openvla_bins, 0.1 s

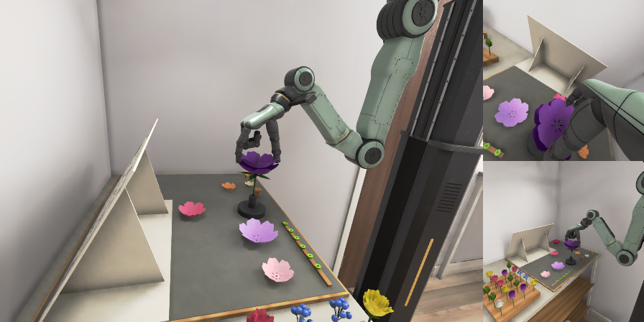R 45 -10 693, -5 98 20, -96 0 -27, 71, tips 19 -8 149, 19 110 150, 8 53 83, -13 50 73. Base. Camera 391, 9 -95 -31

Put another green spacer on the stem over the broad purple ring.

128 128 128 128 128 128 170 128 127 128 128 132 128 128 128 130 128 128 129 128 128 128
